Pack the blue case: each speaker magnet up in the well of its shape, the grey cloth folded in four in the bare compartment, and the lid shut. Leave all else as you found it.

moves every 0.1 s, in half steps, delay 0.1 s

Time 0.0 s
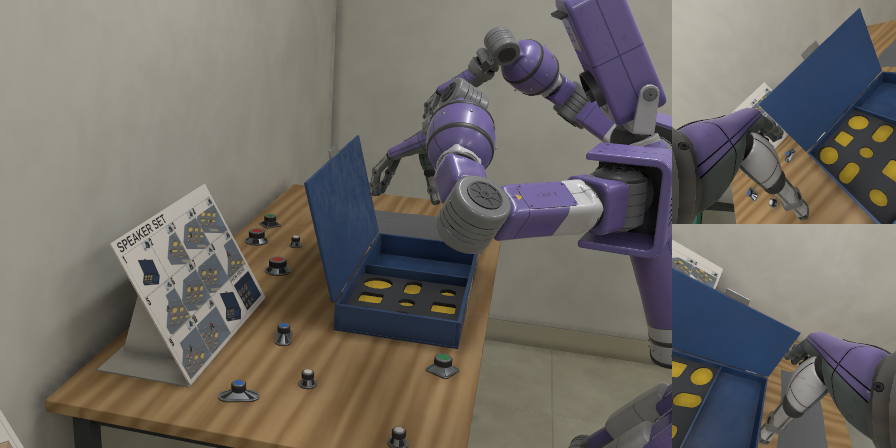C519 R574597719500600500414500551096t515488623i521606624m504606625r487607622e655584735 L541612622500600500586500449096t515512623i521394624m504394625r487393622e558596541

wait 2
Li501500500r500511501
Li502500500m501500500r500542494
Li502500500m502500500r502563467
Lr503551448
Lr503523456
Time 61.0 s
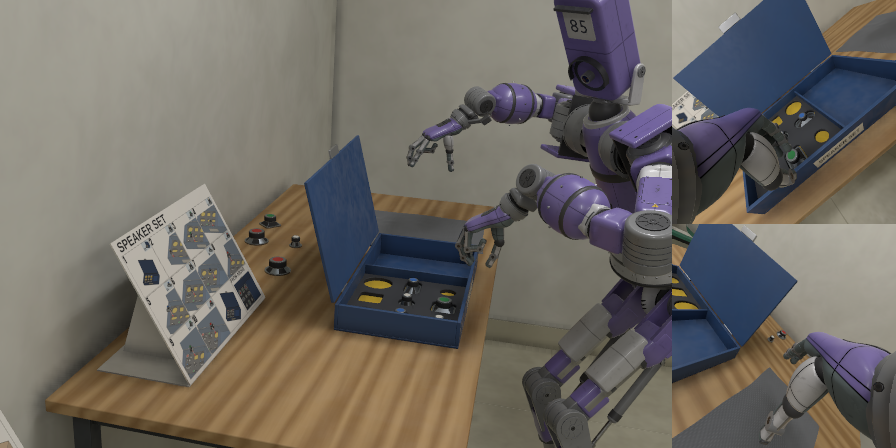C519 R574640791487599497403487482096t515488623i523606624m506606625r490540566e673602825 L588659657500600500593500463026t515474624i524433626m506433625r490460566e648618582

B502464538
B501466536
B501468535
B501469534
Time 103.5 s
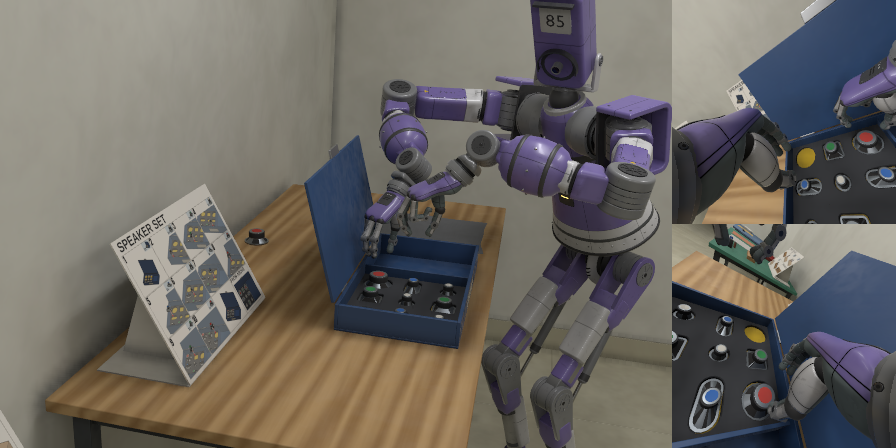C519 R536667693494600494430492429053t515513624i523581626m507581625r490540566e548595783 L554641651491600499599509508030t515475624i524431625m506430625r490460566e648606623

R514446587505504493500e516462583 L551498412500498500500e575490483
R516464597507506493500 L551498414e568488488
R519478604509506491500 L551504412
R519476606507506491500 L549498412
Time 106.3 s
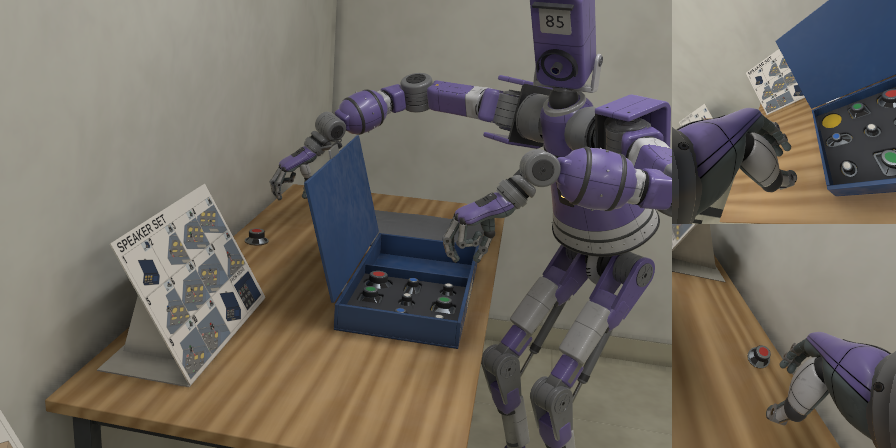C519 R478666790497600500404497471059t515510624i523584626m507584625r490540566e566596830 L572641618491600499599509509030t515475624i524431625m506430625r490460566e675604618

R419536448497518508500
R433532434499518504500
R451524432500514502500
R468518441500510502500
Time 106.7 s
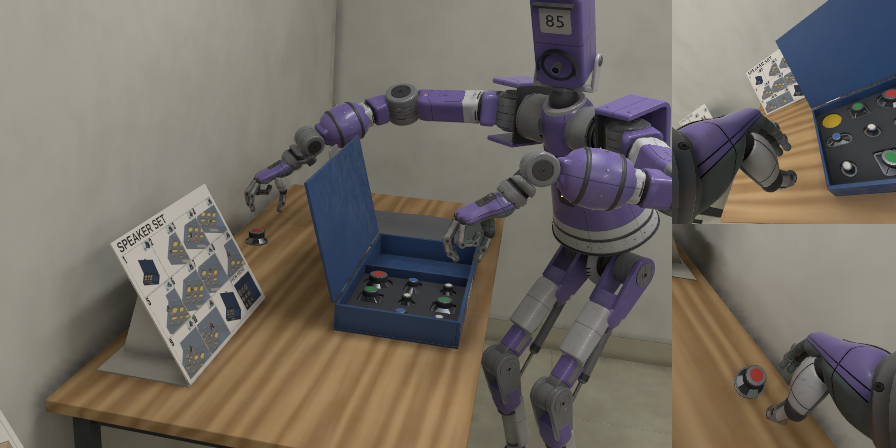C519 R459674780492600499402492484059t515510624i523584626m507584625r490540566e554601809 L572641618491600499599509509030t515475624i524431625m506430625r490460566e675604618

R480512459500506502500
R489506476500504502500
R496504489
hold
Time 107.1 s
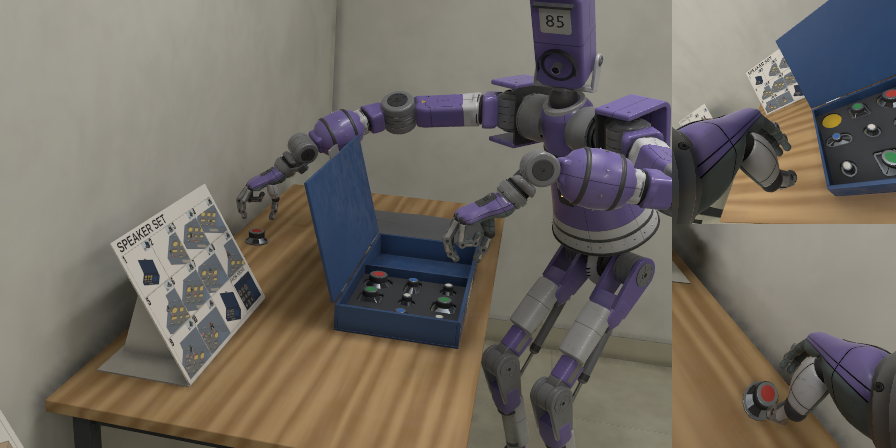C519 R455676772491600499401491488059t515510624i523584626m507584625r490540566e551605798 L572641618491600499599509509030t515475624i524431625m506430625r490460566e675604618

R500500498
hold
hold
hold
R498526500
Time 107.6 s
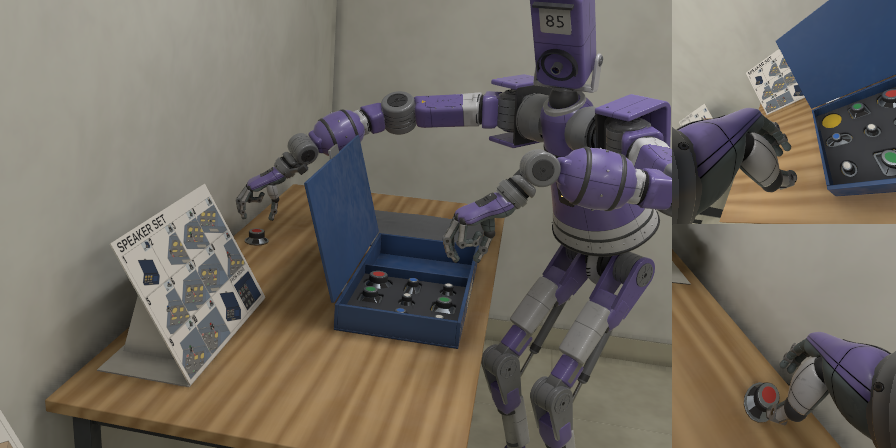C519 R455676772491600499401491488059t515510624i523584626m507584625r490540566e551605797 L572641618491600499599509509030t515475624i524431625m506430625r490460566e675604618

R498550500
R500558500
R498548500t500504500i500498500m500497500
R500530500t500510500i500492500m500492500
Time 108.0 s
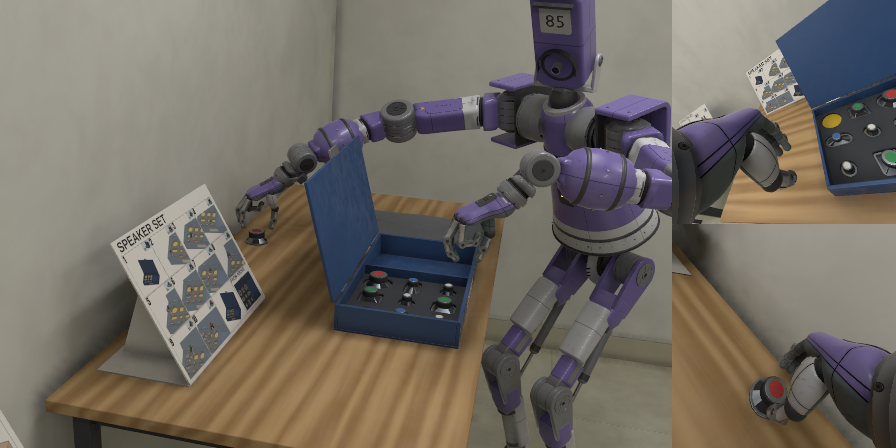C519 R455684772491600499401491488059t515510624i523584626m507584625r490540566e551612793 L572641618491600499599509509030t515475624i524431625m506430625r490460566e675604618

R500516500t500513500i500489500m500488500
Rt500510500i500489500m500489500
Rt500504499i500498499m500498499r500500499
Rt501511498i500497499m499496498r500500497
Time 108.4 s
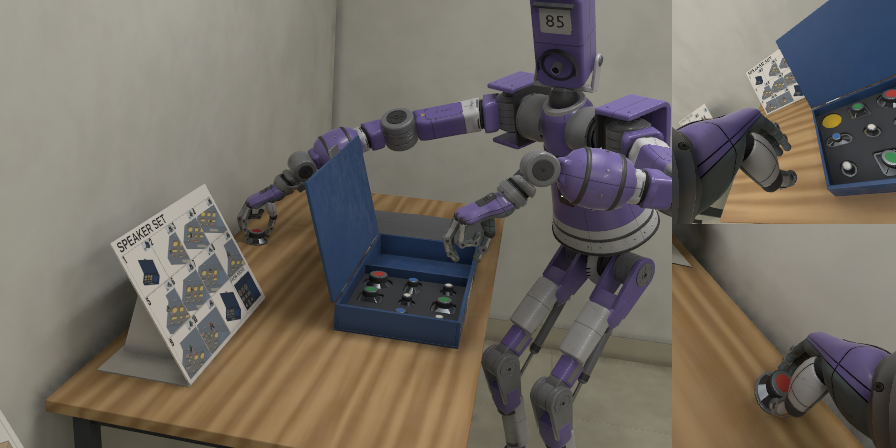C519 R455688772491600499401491488041t515519624i523576626m507575625r490540566e551616790 L572641618491600499599509509030t515475624i524431625m506430625r490460566e675604618

R500502500t501519495i499494498m499493497
Ri499492499r500500497
Rt501519496i499490499m500490498r500500497
hold
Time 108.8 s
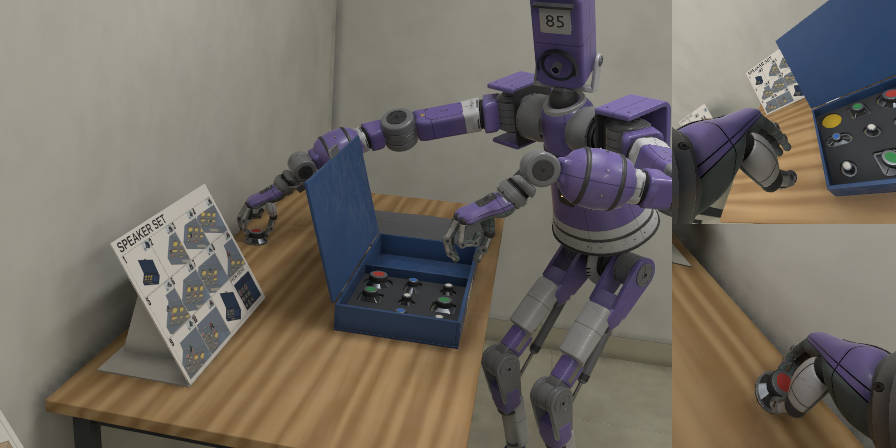C519 R455688772491600499401491488038t515521624i523575625m506575625r490540564e551616790 L572641618491600499599509509030t515475624i524431625m506430625r490460566e675604618

Rr500500497
R500496500m500490497r500501497
R500472500
R500444500i499491498r500501497e493444531
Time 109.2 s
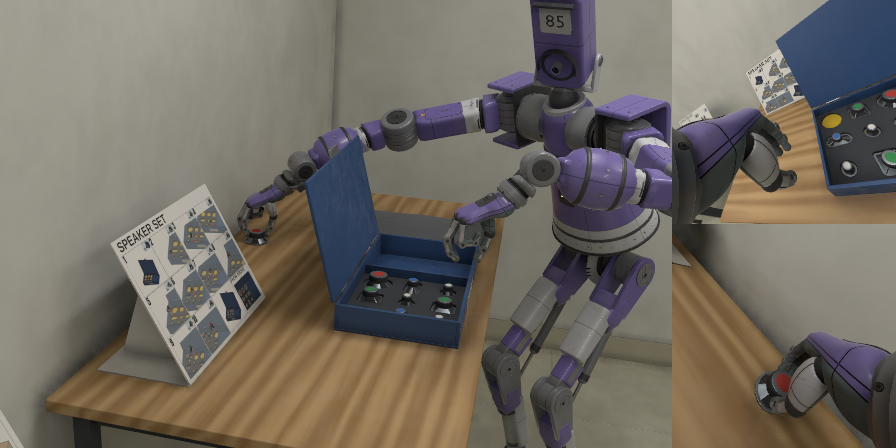C519 R455688772491600499401491488038t515521624i524574626m506574625r490540560e551616790 L572641618491600499599509509030t515475624i524431625m506430625r490460566e675604618

R507416505500500500500
R523410511 L502500500
R549420523500502500500r500501499e528432599
R576438535500502502500
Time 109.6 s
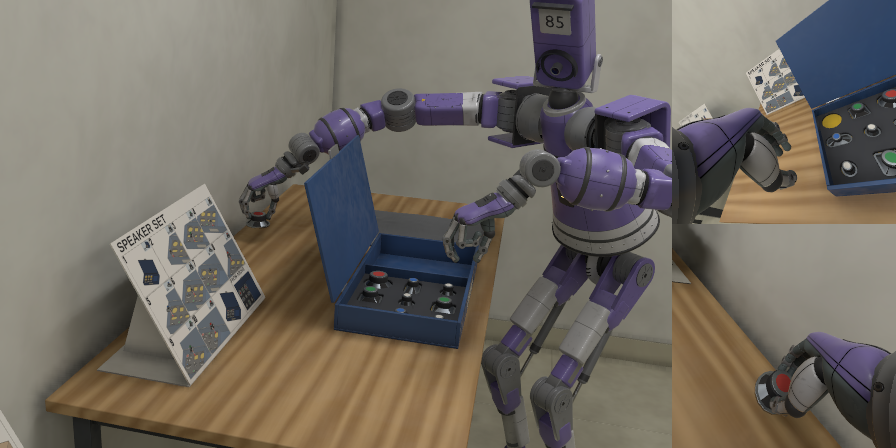C519 R457673773491600499401491488038t515521624i524574625m506574625r490541557e551602800 L572641618491600499599509509030t515475624i524431625m506430625r490460566e675604618

R593458544499502504500
R599472545499502504500
R601480545500502502500
R601482545500502502500
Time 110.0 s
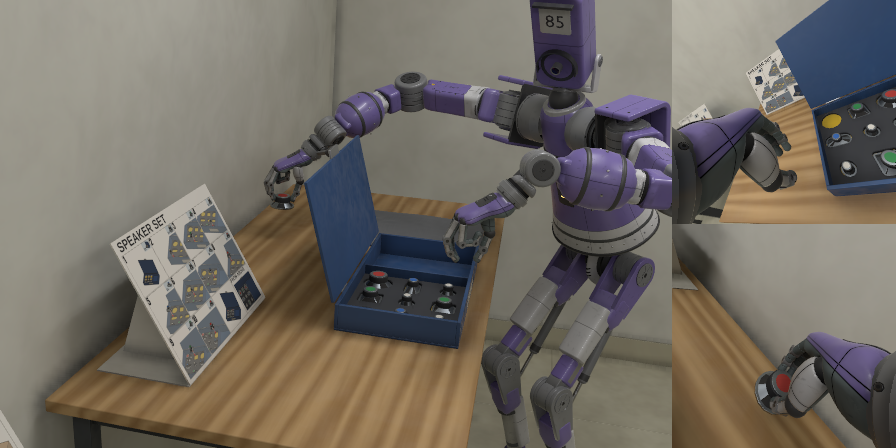C519 R475664781488599499401488490038t515521624i524574625m506574625r490542556e563595825 L572641618491600499599509509030t515475624i524431625m506430625r490460566e675604618

R603484541500502502500
R604488533500500502500
R606494520502490498500
R608500508505478493500
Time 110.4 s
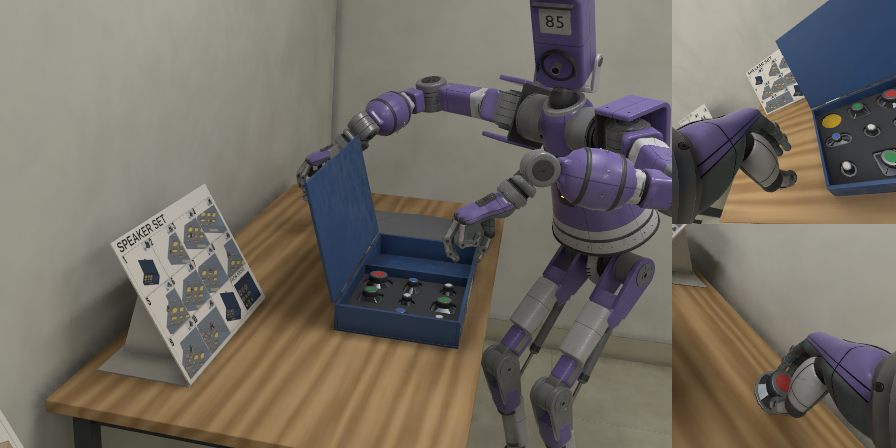C519 R497660789486599499401486491038t515521624i524574625m506574625r490542556e581599843 L572641618491600499599509509030t515475624i524431625m506430625r490460566e675604618

R604506491508464487500e568524534
R604514479509454483500
R602518468509450481500
R602522462511450481500
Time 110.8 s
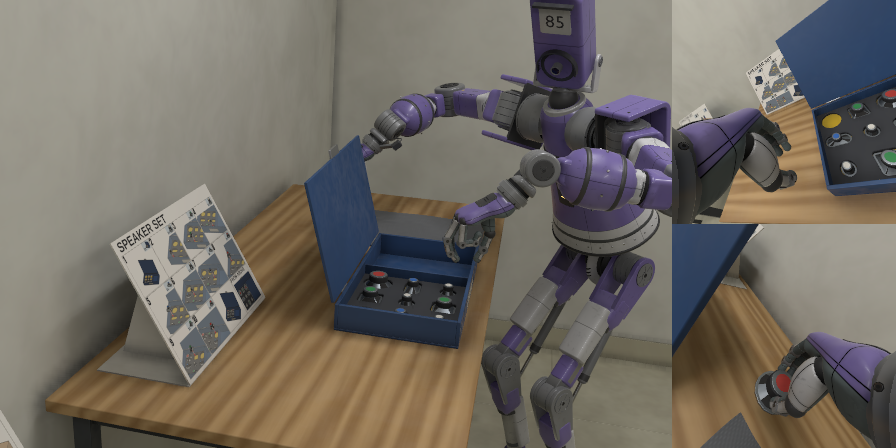C519 R519662788493600500405493469038t515521624i524574625m506574625r490542556e596604851 L572641618491600499599509509030t515475624i524431625m506430625r490460566e675605618

R601522458511450481500t500519495r500501500
R595522455511450483500e502500500
R583520443509448481500
R569516427509450481500
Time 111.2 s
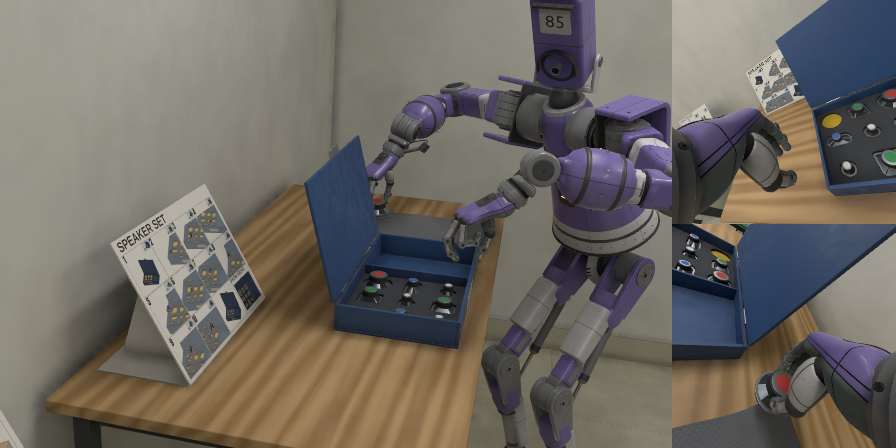C519 R539666781503600506420506441038t515521624i524574625m506574625r490543556e599604853 L572641618491600499599509509030t515475624i524431625m506430625r490460566e675604618

R547510412503470490500
R525504399498492500500
R502498391495504503500
R484496390495506503500e393474414
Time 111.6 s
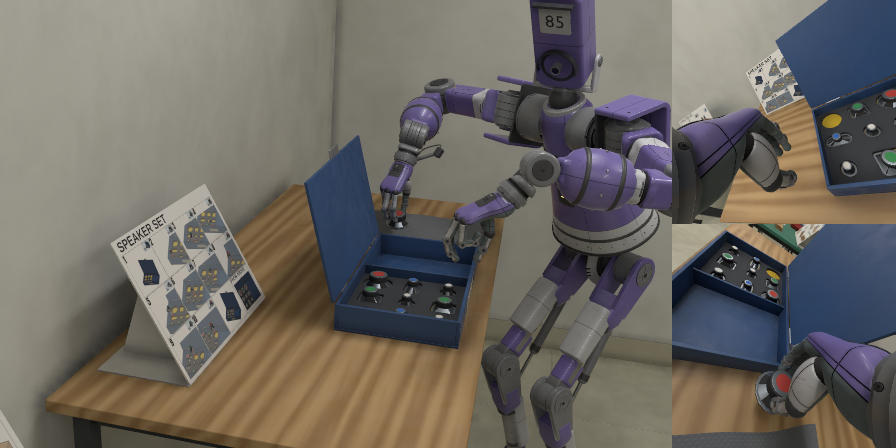C519 R552669764509599512440515422038t515521624i524574625m506574625r490543556e584600845 L572641618491600499599509509030t515475624i524431625m506430625r490460566e675604618

R475494393493508503500e406474408
R471492393493508505500
R473492393495508505500
R473492393495506505500
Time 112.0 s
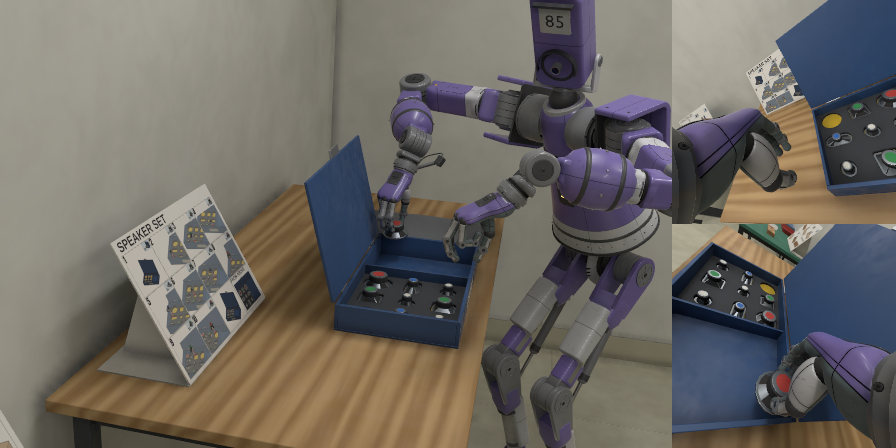C519 R547668738506599508435510425038t515521624i524574625m506574625r490543556e563595825 L572641618491600499599509509030t515475624i524431625m506430625r490460566e675604618

R473490393493506505500
R473492393493506505500e461494395
R473492393495508505500e468496398
R473492395495506505500e478498402
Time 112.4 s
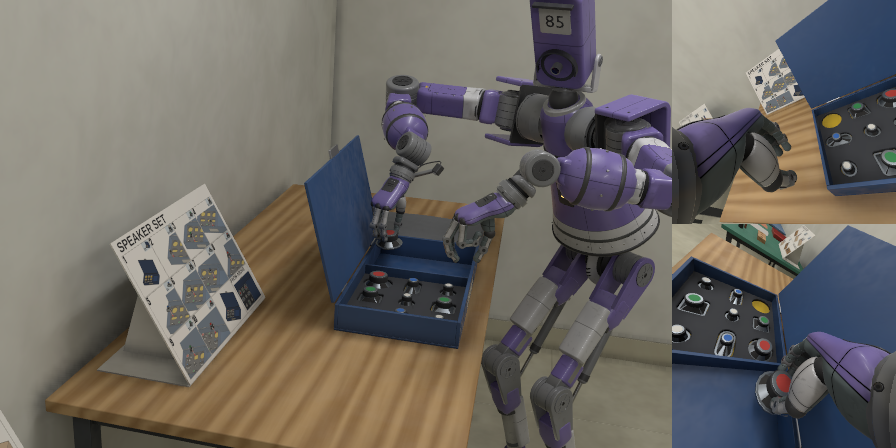C519 R542667715503600504431505427038t515521624i524574625m506574625r490543556e552594803 L572641618491600499599509509030t515475624i524431625m506430625r490460566e675604618

R473492395495506505500e484502399
R473492395495506505500e492504404
R473492395495506505500e498508403
R473490395493508505500e506506404
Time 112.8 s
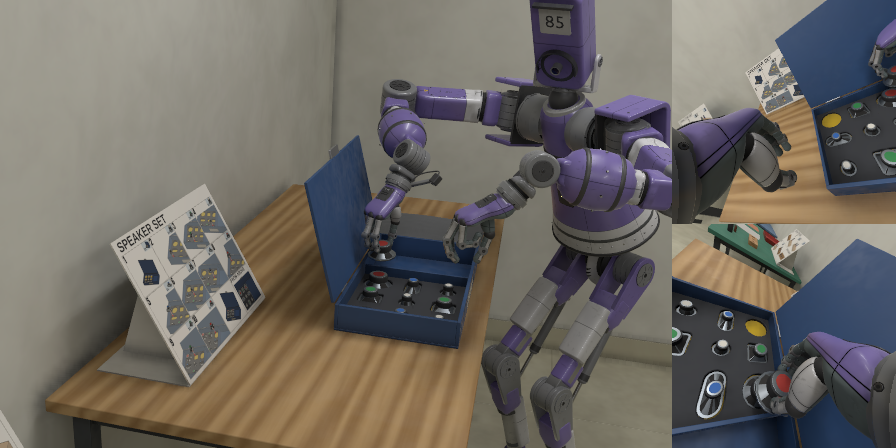C519 R536666692500600502428501431038t515521624i524574625m506574625r490543556e548595781 L572642618492600499599508509030t515475624i524431625m506430625r490460566e675605618

R473494395493508505500e512510403
R471488393493506507500e519510400
R471496393495506505500e527518399
R472502399495506505500e535524400
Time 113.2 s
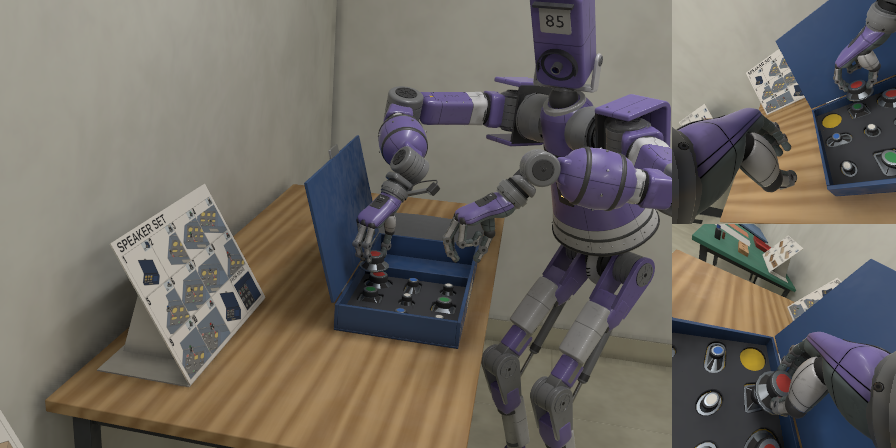C519 R531664672498600498425497434038t515521624i524574625m506574625r490543556e551596760 L572641618491600499599509509030t515475624i524431625m506430625r490460566e675604618

R475526411495506505500e542536409
R480556430497504506500e544552418
R486564460497502504500e534550444
R492558487e520538475
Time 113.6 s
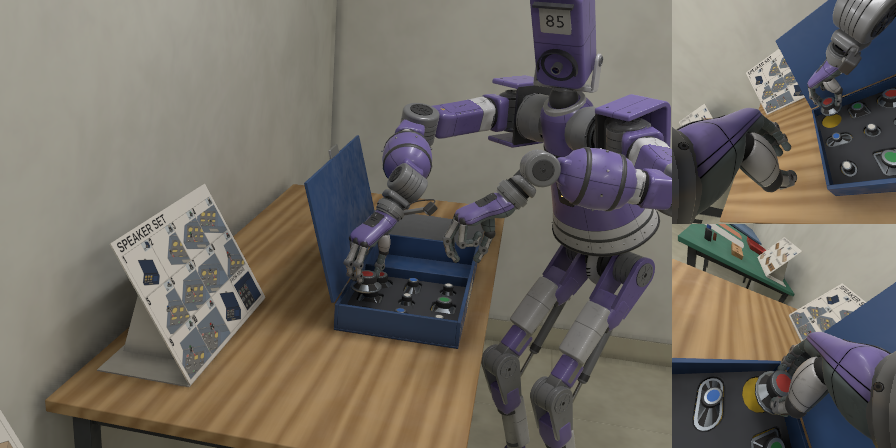C519 R525670650494600496422493438038t515521624i524574625m506574625r490543556e559604739 L572642618491600499599509509030t515475624i524431625m506430625r490460566e675604618

R494542501
R498524502
R498510502
hold
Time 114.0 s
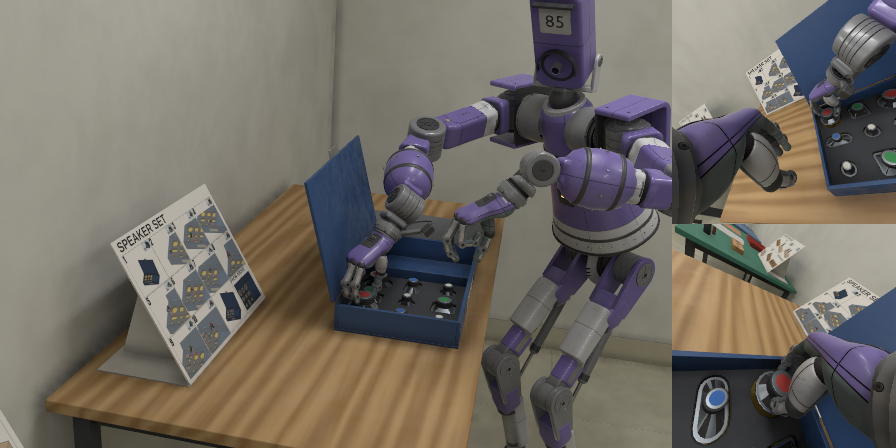C519 R524679648494600495422492438038t515521624i524574625m506574625r490543556e563610736 L572641618491600499599509509030t515475624i524431625m506430625r490460566e675604618

hold
hold
R500502500
R500506500
R500508500
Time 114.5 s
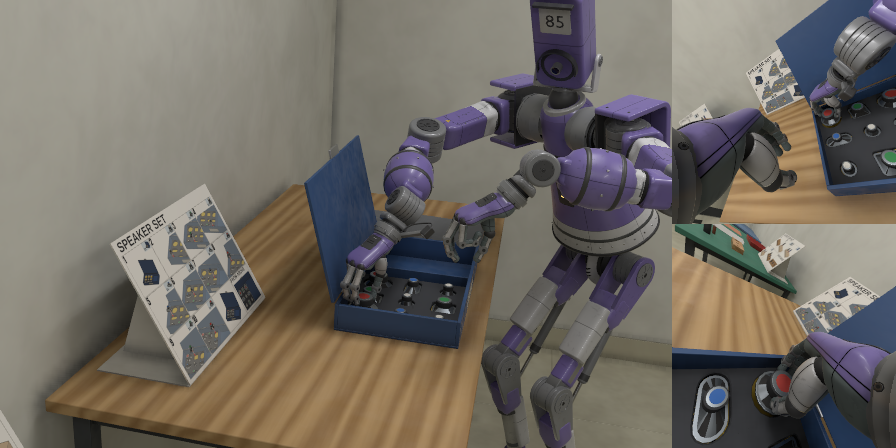C519 R524680648493600495422492438038t515521624i524574625m506574625r490543556e563611736 L572641618491600499599509509030t515475624i524431625m506430625r490460566e675604618

R500510500
R500510500
R500510500
R500510500
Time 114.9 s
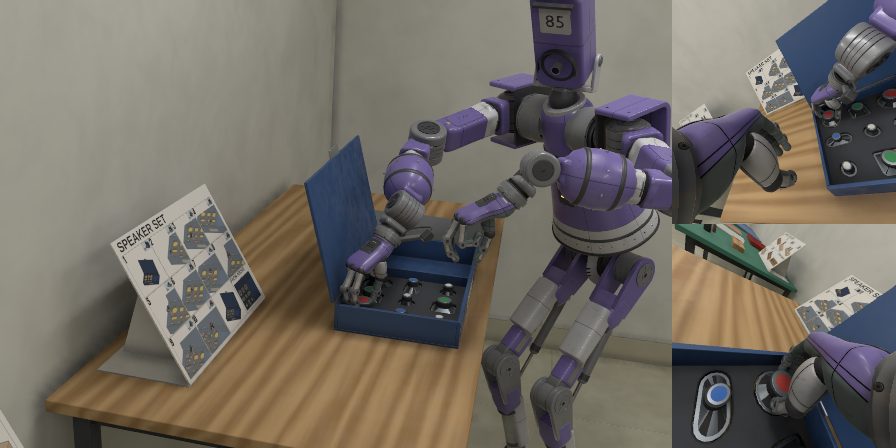C519 R524682648493600495422492438038t515521624i524574625m506574625r490543556e563612735 L572641618491600499599509509030t515475624i524431625m506430625r490460566e675604618

R500510500t502519496
R500506500
hold
R502500498t501510498i499495499m500495499
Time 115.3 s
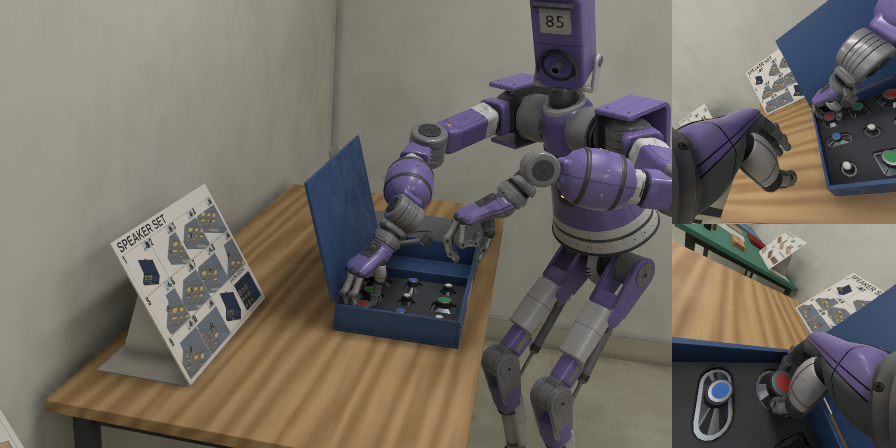C519 R524684648493600495422492438038t515521624i524574625m506574625r490543556e564614735 L572641618491600499599509509030t515475624i524431625m506430625r490460566e675604618

Rt499500500i500499500m500499500
R500502500t500499500i500501500m500501500
Rt500499500i500502500m500502500
Rt500499500i500502500m500502500
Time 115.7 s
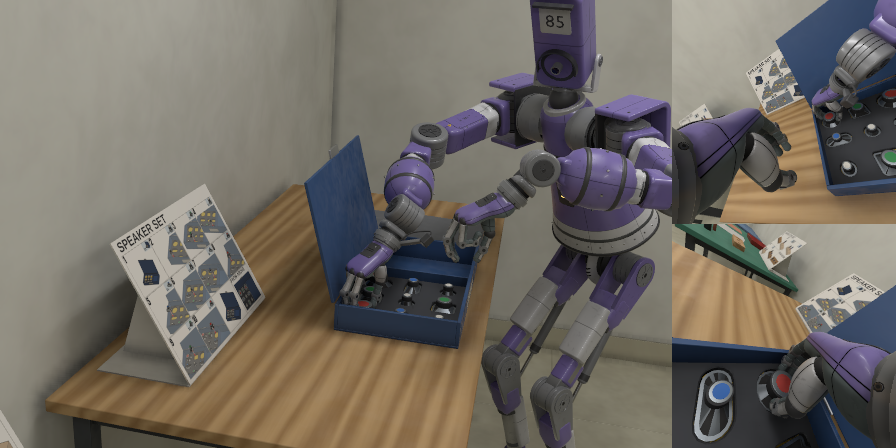C519 R524684647493600495422492438041t515519624i524575625m506575625r490543556e564614735 L572641618491600499599509509030t515475624i524431625m506430625r490460566e675604618

Rt500498500i500503500m500503500
Rt500496500i500503500m500503500
Ri500502500m500502500r500499501
Rr500499505
Rr500497507
Rr500498507
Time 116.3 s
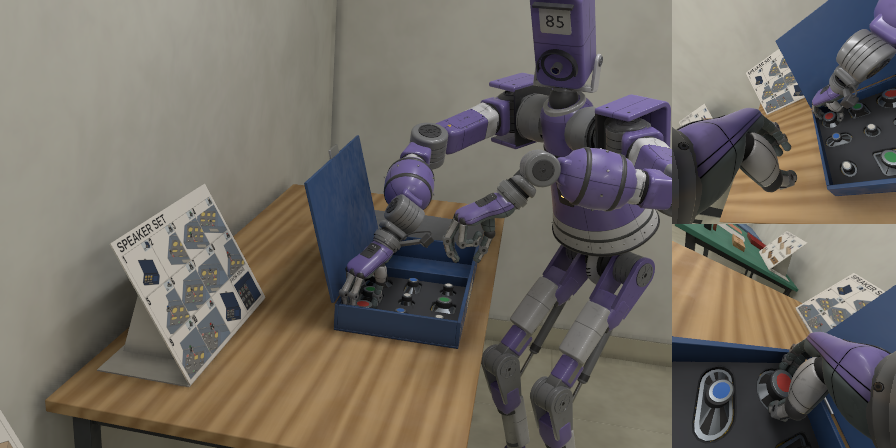C519 R524685648493600495422492438049t515515624i524579625m506579625r490543557e564614735 L572641618491600499599509509030t515475624i524431625m506430625r490460566e675604618

Rr500499505
hold
hold
R500468500
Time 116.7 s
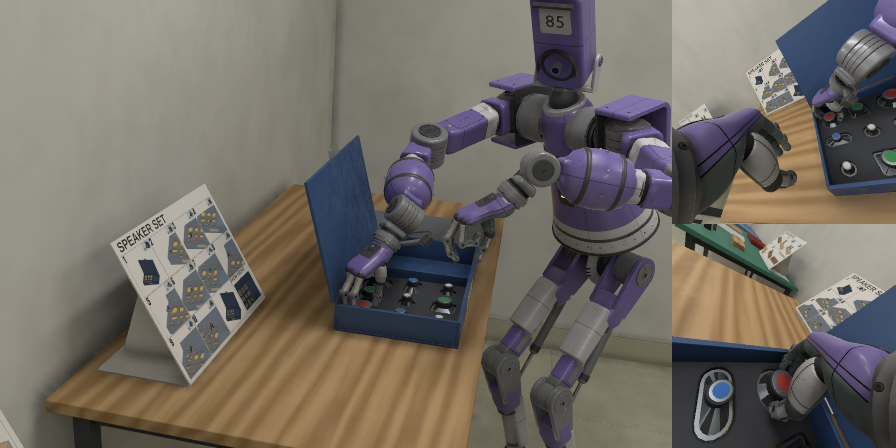C519 R524685648493600495422492438049t515515624i524579625m506579625r490540565e564614735 L572641618491600499599509509030t515475624i524431625m506430625r490460566e675604618

R500436500
R500410500e480442515
R502400500e482438514
R502410500e488446512
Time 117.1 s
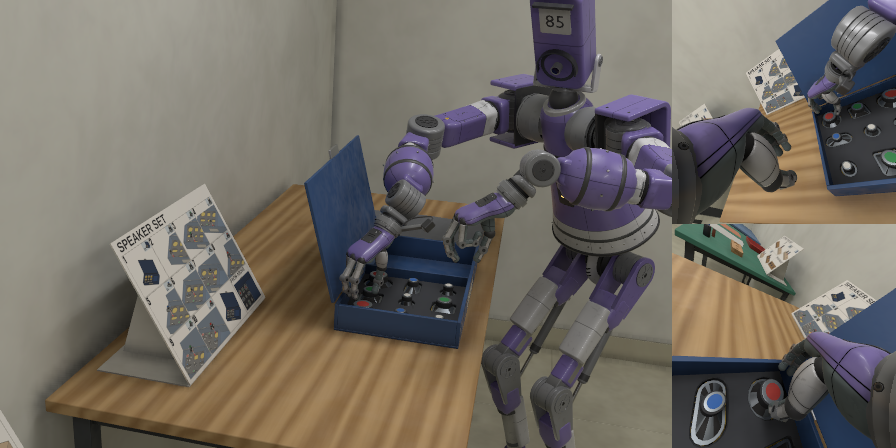C519 R524673648493600494422491438049t515515624i524579625m506579625r490541565e561607737 L572641618491600499599509509030t515475624i524431625m506430625r490460566e675604618

R500436502e493462509
R500468500
hold
R500498498500498500500
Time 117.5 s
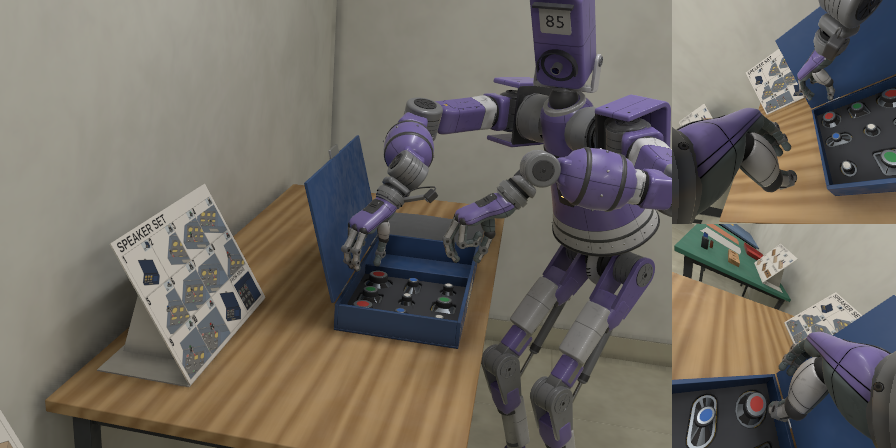C519 R524659648493600495422492438049t515515624i524579625m506579625r490541565e559598739 L572642618491600499599509509030t515475624i524431625m506430625r490460566e675605618

hold
hold
hold
Lt500504501i500495501m500498500r500500501
Lt500515503i499483503m500489502r500502513
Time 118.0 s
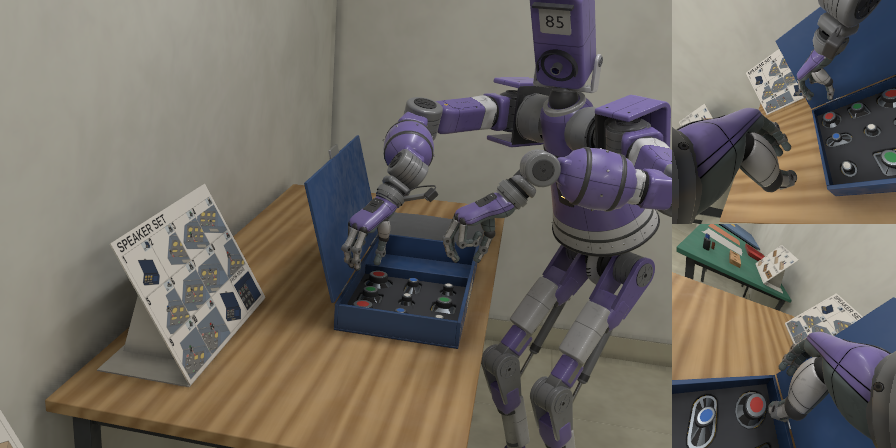C519 R524659647493600495422491437049t515515624i524579625m506579625r490541565e559598739 L572641618491600499599509509030t515476624i524431625m506430625r490460566e675604618

Lt501526501i498475501m499478502r498490539
Lt501529498i497471497m498472500r497453553
Lt501523496i498480496m498478499r496436540
Lm498485498r499452516
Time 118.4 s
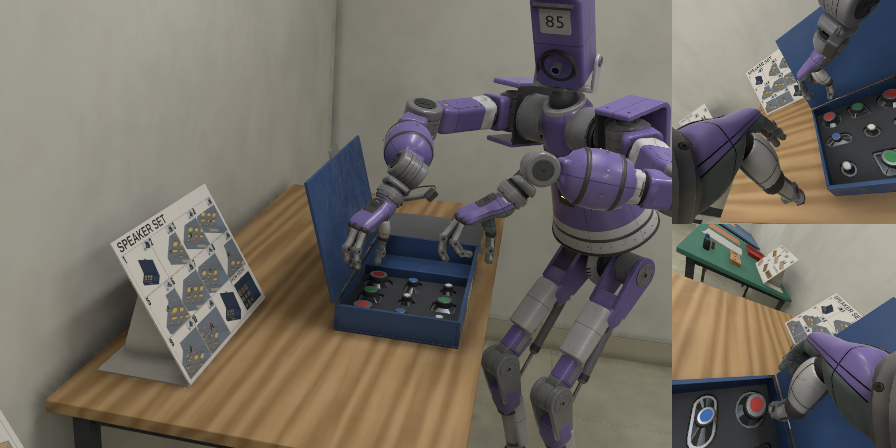C519 R524659648493600495422492437049t515515624i524579625m506579625r490541565e559598739 L572641618491600499599509509077t515499626i522405627m506409627r488449607e675604618

Lr501475500
Lm500496499r501489498
hold
hold
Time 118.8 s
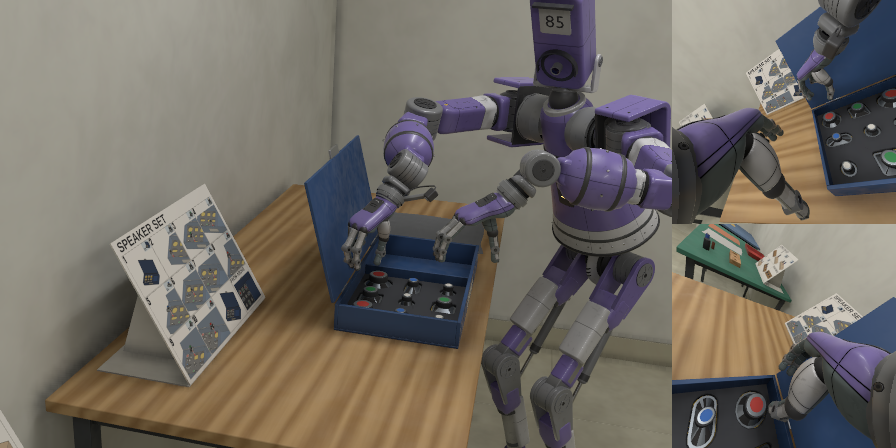C519 R524659648493600495422492437049t515515624i524579625m506579625r490541565e559598739 L572641618491600499599509509096t515512623i521394624m504394625r487395622e675604618

Rt500499500i500502500r500500501
Rt500494501i500508501m500505500r500499505
Rt500484501i499516501m499514501r499502527
Rt501478500i498522499m499522501r498528551
Rt501480498i497516499m498521500r498557549
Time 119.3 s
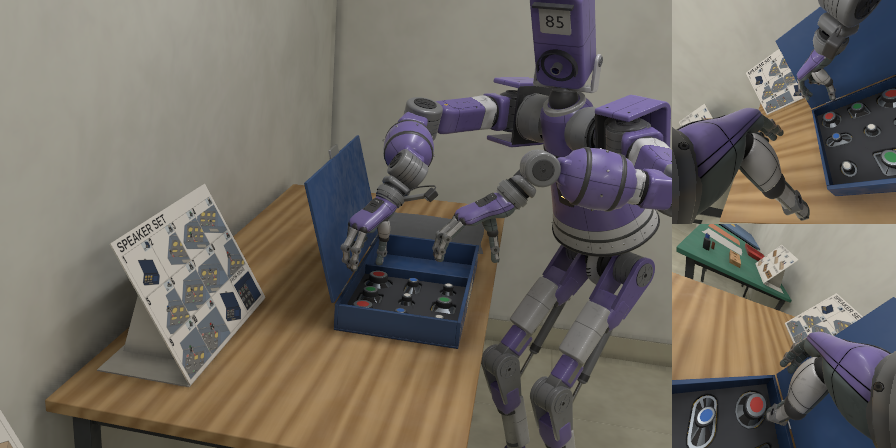C519 R524659648493600495422491437071t515504625i523591627m506588626r489539584e559598739 L572641618491600499599509509096t515513623i521394624m504394625r487393622e675604618

Ri498509499m499514499r499557527
Ri499504499r499540504
Rr500518498
hold
